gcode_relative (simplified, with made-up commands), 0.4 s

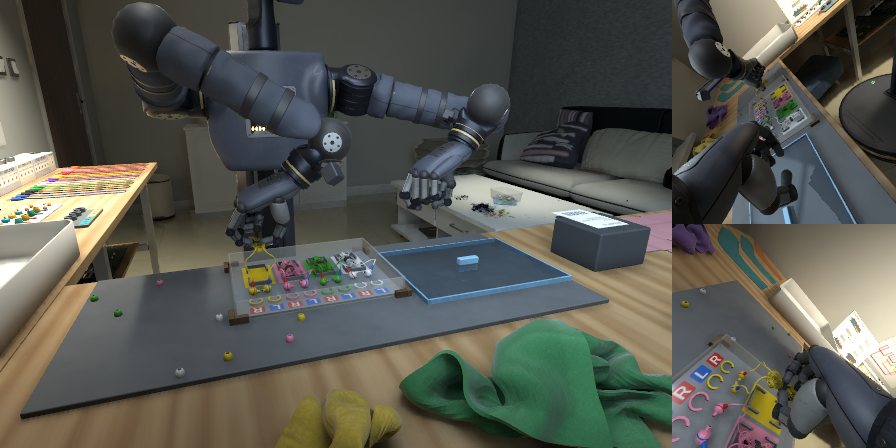R 444 -91 74, -14 -16 -98, 1 -99 16, 2, tips 18 34 106, 19 58 108, 7 44 67, -10 42 59, -21 40 54. L 441 239 105, 0 0 -100, -2 100 0, 11, tips 17 -28 107, 17 -65 108, 7 -44 74, -10 -40 66, -21 -39 59. Base. Camera 1110 -147 324, -91 28 -30, 29 96 -2

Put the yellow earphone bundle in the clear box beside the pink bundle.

T1 G91 G1 X-12.4 Y-0.5 Z-28.8 A0.0 B0.0 C0.0 S0.0
T2 G91 G1 X0.0 Y0.0 Z0.0 A0.0 B0.0 C0.0 S10.7
